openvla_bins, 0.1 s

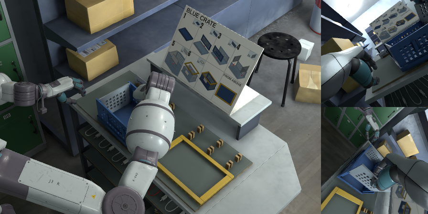R -33 14 1618, 27 56 78, -66 -48 57, 1, tips 23 48 153, 30 70 152, 6 69 152. L -362 -44 1846, 38 38 84, -66 75 -4, 27, tips 21 -34 153, 30 -82 154, 6 -82 155. Base. Camera 1361, 0 -71 -70

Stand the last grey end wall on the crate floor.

128 134 134 128 128 128 0 128 128 128 128 128 128 128 128 128 128 128 128 128 128 128 60 128 128 128 128 128 128 128 128 128 128 128 128
